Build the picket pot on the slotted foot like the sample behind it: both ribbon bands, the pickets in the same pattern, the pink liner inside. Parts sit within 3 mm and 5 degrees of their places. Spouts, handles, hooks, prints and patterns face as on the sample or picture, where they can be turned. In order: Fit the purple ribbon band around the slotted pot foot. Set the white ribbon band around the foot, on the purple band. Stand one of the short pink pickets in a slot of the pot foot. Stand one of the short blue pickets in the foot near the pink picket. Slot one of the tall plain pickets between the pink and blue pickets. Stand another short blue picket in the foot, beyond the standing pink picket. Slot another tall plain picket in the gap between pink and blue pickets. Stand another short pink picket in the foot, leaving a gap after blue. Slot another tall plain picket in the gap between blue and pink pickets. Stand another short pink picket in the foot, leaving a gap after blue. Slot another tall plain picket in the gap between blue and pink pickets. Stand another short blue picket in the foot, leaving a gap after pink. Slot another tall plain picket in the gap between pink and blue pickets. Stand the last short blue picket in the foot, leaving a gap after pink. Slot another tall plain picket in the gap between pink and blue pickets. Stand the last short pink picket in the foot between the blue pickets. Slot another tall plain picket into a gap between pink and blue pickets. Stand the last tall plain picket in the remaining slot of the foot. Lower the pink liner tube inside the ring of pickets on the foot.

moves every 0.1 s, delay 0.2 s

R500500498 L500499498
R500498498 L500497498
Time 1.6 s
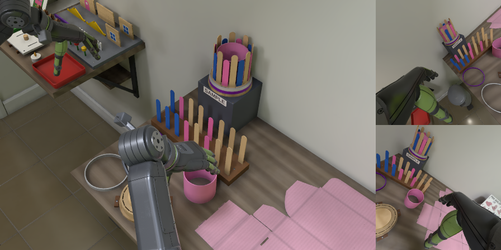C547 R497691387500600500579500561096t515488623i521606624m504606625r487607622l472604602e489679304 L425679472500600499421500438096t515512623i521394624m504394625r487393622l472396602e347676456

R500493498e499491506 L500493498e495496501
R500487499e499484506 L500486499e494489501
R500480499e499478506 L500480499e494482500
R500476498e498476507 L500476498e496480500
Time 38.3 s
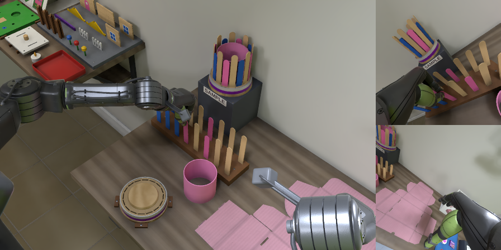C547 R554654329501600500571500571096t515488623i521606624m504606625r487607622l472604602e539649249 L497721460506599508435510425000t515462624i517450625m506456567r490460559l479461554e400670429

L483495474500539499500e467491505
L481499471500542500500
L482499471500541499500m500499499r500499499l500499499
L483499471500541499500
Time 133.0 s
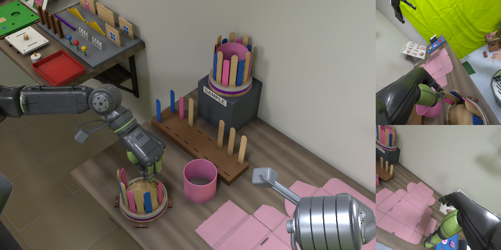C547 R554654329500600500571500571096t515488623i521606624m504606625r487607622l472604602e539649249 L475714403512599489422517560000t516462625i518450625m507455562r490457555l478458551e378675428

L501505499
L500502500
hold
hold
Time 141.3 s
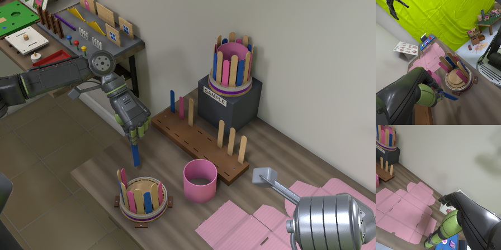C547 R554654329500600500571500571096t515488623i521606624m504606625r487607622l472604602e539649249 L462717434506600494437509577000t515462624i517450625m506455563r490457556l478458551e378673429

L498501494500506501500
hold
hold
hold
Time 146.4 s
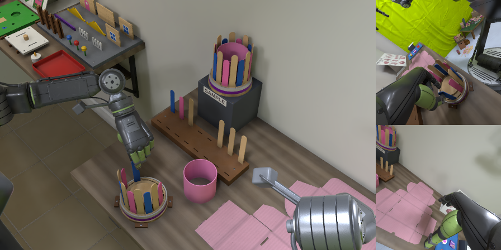C547 R554654329500600500571500571096t515488623i521606624m504606625r487607622l472604602e539649249 L463721423504600495449507586008t515469624i515436625m506457573r490460565l479461559e381675428

L526489538499461499500m500500501
L529495542499457499500e502493502
L529497543500456499500
L530497544500455499500
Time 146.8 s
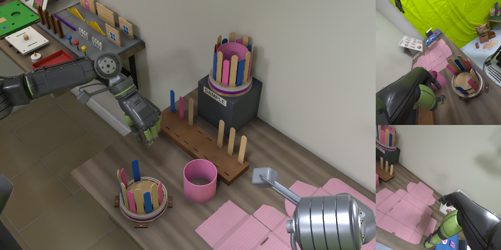C547 R554654329500600500571500571096t515488623i521606624m504606625r487607622l472604602e539649249 L472713437507600496416507553008t515469624i515437625m506456574r490460566l479461559e382672429

L530498543501455498500
L530498543501455498500
L531498544501455498500
L531498543501455499500
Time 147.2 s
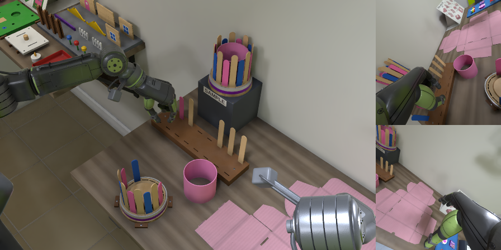C547 R554654329500600500571500571096t515488623i521606624m504606625r487607622l472604602e539649249 L485712456508600501401508491008t515469624i515437625m507457574r490460566l479461559e388670430

L531498542502456499500
L525503533502464499500
L515511520502477500500
L506514510501489500500
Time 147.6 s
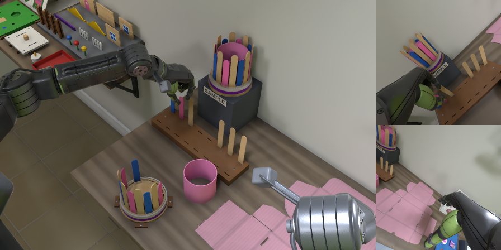C547 R554654329500600500571500571096t515488623i521606624m504606625r487607622l472604602e539649249 L498711475507600506426510434007t515469624i515437625m507457574r490460566l479461559e407668428

L501509504501496500500
hold
hold
hold
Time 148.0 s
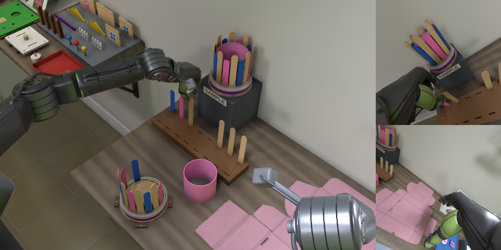C547 R554654329500600500571500571096t515488623i521606624m504606625r487607622l472604602e539649249 L501715479506599508437510423007t515469624i515437625m507457574r490460566l479461559e412669426

hold
L499507499t499496500i500504500e500499500
L499512499
L499513500t500496500i500504500
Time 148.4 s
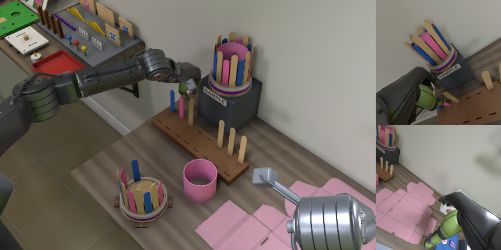C547 R554654329500600500571500571096t515488623i521606624m504606625r487607622l472604602e539649249 L501716479506599509437510423006t515469624i515437625m507457574r490460566l479461559e412669426

L499513500t500496500i500504500
L499508500t500496500i500504500
L499504499t500496500i500505500
Lt500496500i500505500
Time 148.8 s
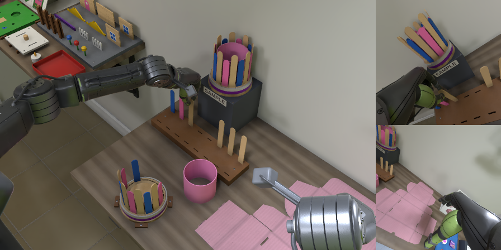C547 R554654329500600500571500571096t515488623i521606624m504606625r487607622l472604602e539649249 L500720479506599509437511423000t515463624i516443625m507457574r490460566l479461559e412670425

Lt500496500i501505500
Lt500496500
Lt501497499i501504498
Lt501493497i501508496m500500497r500500498l500499498
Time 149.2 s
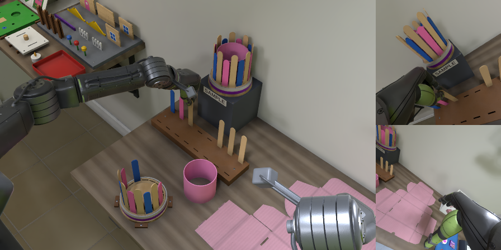C547 R554654329500600500571500571096t515488623i521606624m504606625r487607622l472604602e539649249 L500721479506599509437511423000t515460625i516446626m506457574r490460566l479461559e412671425

Lt501491496i501510496r500500497l501500497
Lm500500497l501499497
Lt501491497m500500497r500500497l501499497
L499499500m500500497r500500497
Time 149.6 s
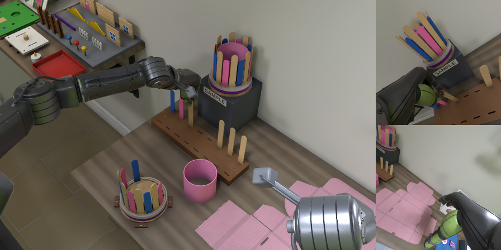C547 R554654329500600500571500571096t515488623i521606624m504606625r487607622l472604602e539649249 L500721479506599509437511423000t515460624i516447625m507457572r490460563l479461557e412671425

L499492499m500500497l500500498
L498483498500501500500m500500497r500500497l500500498
L491480491500506500500
L480482484501514499500m500500497r500499497l500499498
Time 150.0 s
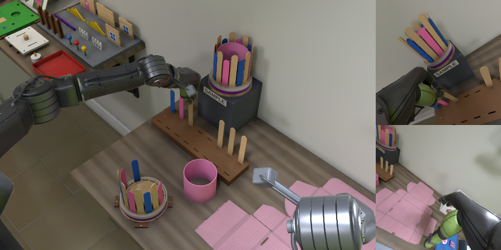C547 R554654329500600500571500571096t515488623i521606624m504606625r487607622l472604602e539649249 L500717479506599509436510424000t515460624i516447625m507456568r490460560l479460554e411669426

L466489473501525499500
L456496463500533499500m500500497l500499498e434498509
L451500456499539499500m500499498r500499499
L452501454499541498500
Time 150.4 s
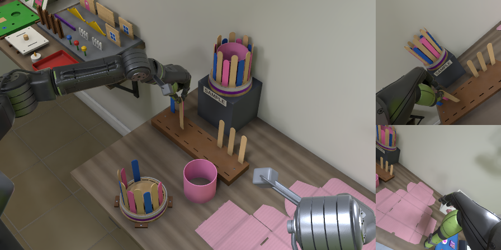C547 R554654329500600500571500571096t515488623i521606624m504606625r487607622l472604602e539649249 L488712468510599508415512449000t515460624i516447625m507456565r490459557l478459552e390668430

L454501453499542498500
L456502452499542498500m500499499r499499499
L457502452498542498500
L458501455498541499500
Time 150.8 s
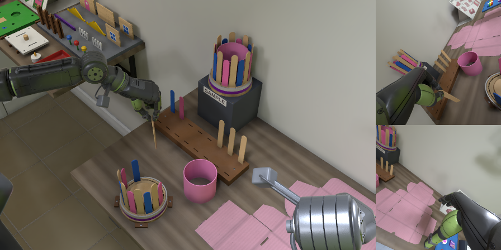C547 R554654329500600500571500571096t515488623i521606624m504606625r487607622l472604602e539649249 L471712450514599501401514498000t515460624i516448625m507455563r490458557l478459551e372668429

L465501462498535499500
L473501470498527499500
L482501480498518500500
L489501489499511500500
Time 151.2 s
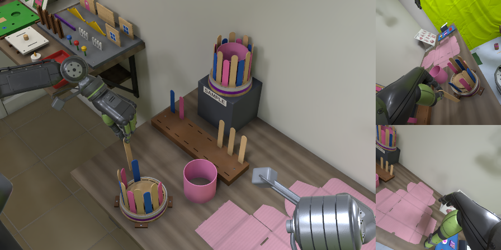C547 R554654329500600500571500571096t515488623i521606624m504606625r487607622l472604602e539649249 L455712431514599491416516552000t515460624i516448625m507455563r490458556l478459551e360669425

L495501494
hold
hold
hold
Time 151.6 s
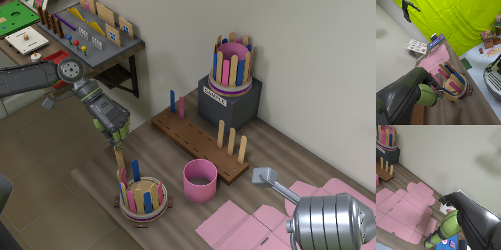C547 R554654329500600500571500571096t515488623i521606624m504606625r487607622l472604602e539649249 L452712428513599489422517560000t515460624i516448625m507455563r490458556l478459551e359669425

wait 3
L504502495500501500500e504497502
L508503490
L509503489
L508503490
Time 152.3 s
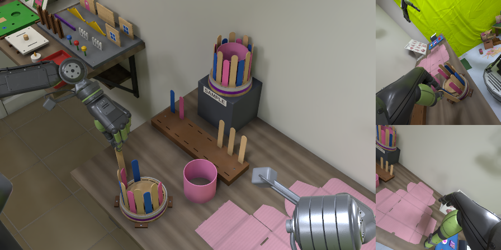C547 R554654329500600500571500571096t515488623i521606624m504606625r487607622l472604602e539649249 L454712426512599489422517561000t515460624i516448625m507455563r490458556l478459551e361669426

L506503493
L504503495500501500500
hold
hold
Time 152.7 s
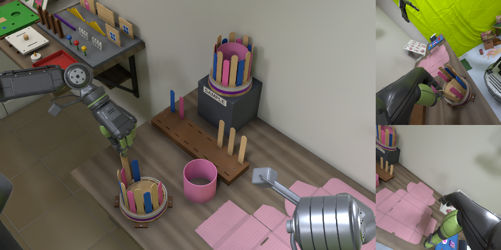C547 R554654329500600500571500571096t515488623i521606624m504606625r487607622l472604602e539649249 L457713423512599489422517561000t515460624i516448625m507455563r490458556l478459551e363670426

L499501500
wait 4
L499501500
L500504500
L502506500
L502505499
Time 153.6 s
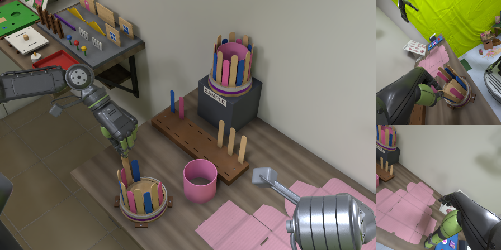C547 R554654329500600500571500571096t515488623i521606624m504606625r487607622l472604602e539649249 L457714423512599489423517561000t515460624i516448625m507455563r490458556l478459551e363670426

hold
hold
hold
L501503496503501502500
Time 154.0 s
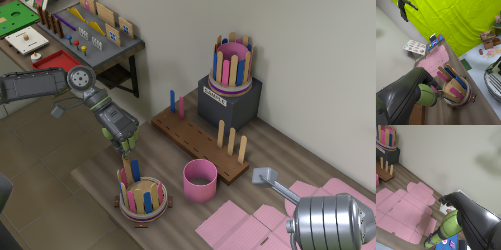C547 R554654329500600500571500571096t515488623i521606624m504606625r487607622l472604602e539649249 L457715423512599489423517561000t515460624i516448625m507455563r490458556l478459551e363670426

L503505493506501504500
L503504494
hold
L499502500500500501500
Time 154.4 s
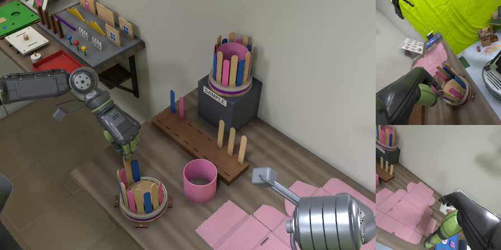C547 R554654329500600500571500571096t515488623i521606624m504606625r487607622l472604602e539649249 L458716421509599494423511563000t515460624i516447625m507455563r490458556l478459551e365670427

hold
hold
L499505500
L499508500
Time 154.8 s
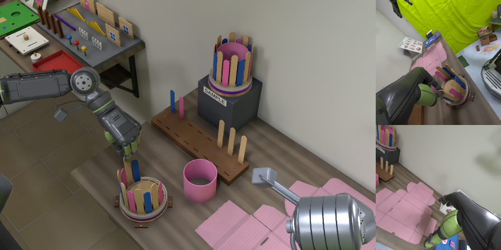C547 R554654329500600500571500571096t515488623i521606624m504606625r487607622l472604602e539649249 L458716421508600494423510563000t515460624i516447625m507455563r490458556l478459551e365670427

L499511500
L499512500
L499511500
L499508500
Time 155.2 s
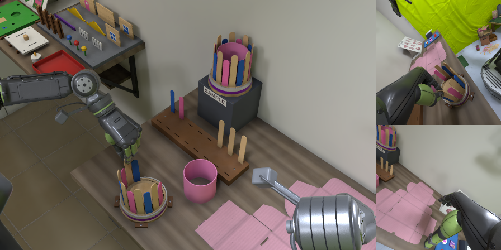C547 R554654329500600500571500571096t515488623i521606624m504606625r487607622l472604602e539649249 L458719421508599494423510563000t515459624i516447625m507455563r490458556l478459551e366671427

L499506499
Lt503491497r500499499
hold
hold
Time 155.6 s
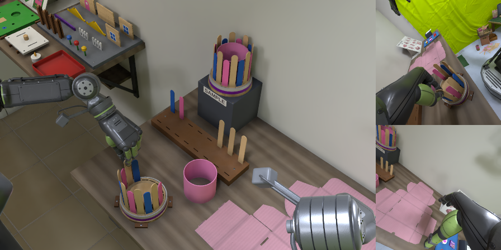C547 R554654329500600500571500571096t515488623i521606624m504606625r487607622l472604602e539649249 L458720421508599494423510563000t515459624i516447625m507455563r490458556l478459551e366672426

Lt501496499i501505499
L499502500t499500500i500501500r500501500
Lt500502500i500498500
Lt500504500i500496499
Lt501509500i499490499m500500502r500501502l500501501
Lt501509500i499490499m500503504r500501504l501503503
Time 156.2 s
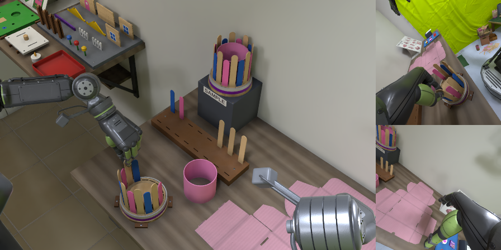C547 R554654329500600500571500571096t515488623i521606624m504606625r487607622l472604602e539649249 L458721421508600494423510563000t514461624i516446626m507455563r490458556l478459551e366672426

Lt500506500i499494500m500501505l501502505
Lt500502500m500501507r500501506
Ll500500502
Lm500500505r500500504l500499503
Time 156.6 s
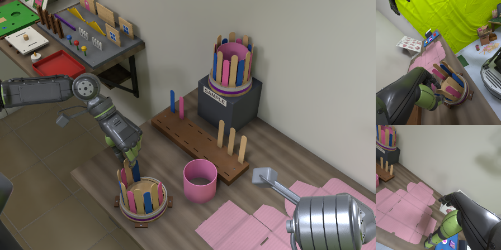C547 R554654329500600500571500571096t515488623i521606624m504606625r487607622l472604602e539649249 L458721421508600494423510563008t515470624i515436625m507456567r490459560l479461555e366672426

L499494500r500500502
L499484499m499500502r500500502l500500503
L503476507500497500500m499500502
L508474521500490500500r500500501
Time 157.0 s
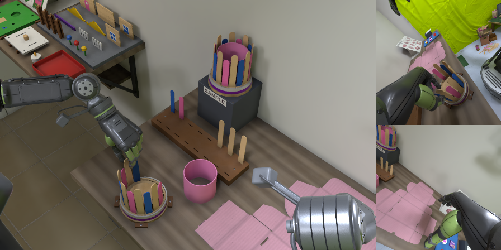C547 R554654329500600500571500571096t515488623i521606624m504606625r487607622l472604602e539649249 L458719421508600494423510563008t515470624i515437625m507457573r490460565l478460558e365671427

L514481537500480500500m500500501
L519494551500470499500
L522503558500464499500e509496503
L523506560501462500500
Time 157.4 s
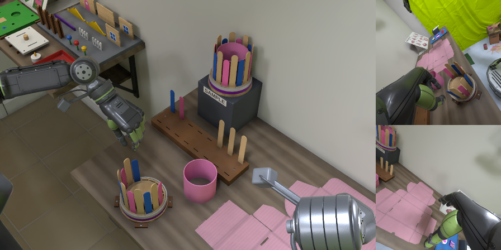C547 R554654329500600500571500571096t515488623i521606624m504606625r487607622l472604602e539649249 L463710433509600495411510545008t515470624i515437625m506457574r490460566l478461559e368669428

L524506560501460500500
L524507559501460499500
L523506559501461499500
L523507560501461500500
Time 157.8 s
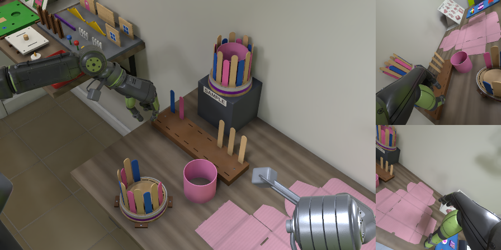C547 R554654329500600500571500571096t515488623i521606624m504606625r487607622l472604602e539649249 L472712459510600500401510491008t515470624i515437625m506457574r490460566l478461559e376668430

L523507558502461500500
L523507554502464500500
L518510542502471500500
L510515525502483500500e532500494
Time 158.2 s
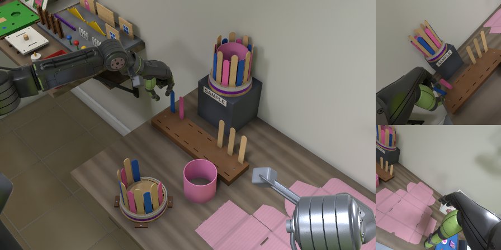C547 R554654329500600500571500571096t515488623i521606624m504606625r487607622l472604602e539649249 L482715484508600506421510439008t515470624i515437625m506457574r490460566l478461559e396668430

L503515511502492500500
hold
L499503500
hold
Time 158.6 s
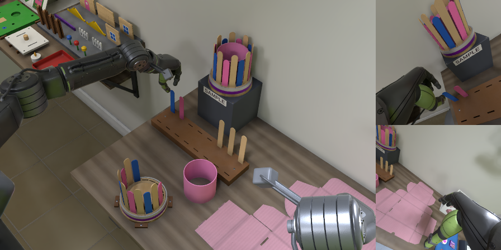C547 R554654329500600500571500571096t515488623i521606624m504606625r487607622l472604602e539649249 L486720494506599509437511423008t515470624i515437625m506457574r490460566l478461559e404668428

hold
hold
L499506499t500496500i500504500
L499512499499500500500
L499515499t500496500i500504500
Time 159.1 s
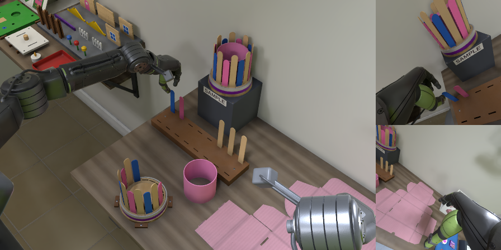C547 R554654329500600500571500571096t515488623i521606624m504606625r487607622l472604602e539649249 L486720494506599509437511423008t515470624i515437625m506457574r490460566l478461559e404669428

L499512499t500496500i501504500
L499508499i501504500
L499504500t500497500i501504500
Lt500496500i500504500
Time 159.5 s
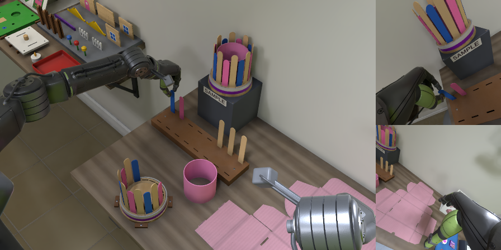C547 R554654329500600500571500571096t515488623i521606624m504606625r487607622l472604602e539649249 L485725494506599508437510423000t515464624i516442625m506457574r490460566l478461559e405671427

Li500504500
Lt500496500i500504500
Lt499500500i500502500
Lt500496498i501505498m500500499r500500499
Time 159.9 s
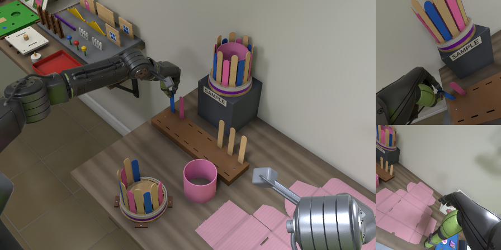C547 R554654329500600500571500571096t515488623i521606624m504606625r487607622l472604602e539649249 L485726494506599508437510423000t515461624i516446626m506457574r490460566l478461559e406671427

Lt501492497i502509496m500500497r500500497l501500497
Lt501490496
Li501508497m500500497r500500497
L499499499t501491497m500500497r500500497l501499498
